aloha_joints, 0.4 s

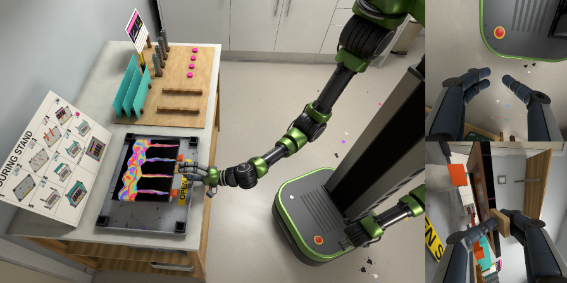R joints -16 13 81 -60 -48 65, 739 -194 896, 84 -42 35, -31 16 94, 2, tips 0 -6 139, 12 14 147, -12 13 147. L joints 1 -31 94 -1 -100 -1, 147 223 497, 5 0 -100, -100 0 -5, 20, tips 0 19 145, 12 -18 146, -12 -18 146. Torso joints 512. Base. Camera 795 295 1748, -20 -54 -82, -93 37 -2
[0.020, -0.541, 1.638, -0.012, -1.748, -0.018, 0.16, 0.000, 0.019, 0.145, 0.012, -0.018, 0.146, -0.012, -0.018, 0.146, -0.285, 0.234, 1.407, -1.039, -0.843, 1.142, 0.02, 0.000, -0.006, 0.139, 0.012, 0.014, 0.147, -0.012, 0.013, 0.147, 0.512, 0.000, 0.000, 0.000]

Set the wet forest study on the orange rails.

[0.020, -0.542, 1.638, -0.012, -1.748, -0.018, 0.16, 0.000, 0.020, 0.146, 0.012, -0.018, 0.147, -0.012, -0.018, 0.147, -0.284, 0.231, 1.475, -0.859, -0.941, 0.986, 0.00, 0.000, 0.003, 0.138, 0.012, -0.019, 0.125, -0.012, -0.019, 0.125, 0.512, 0.000, 0.000, 0.000]
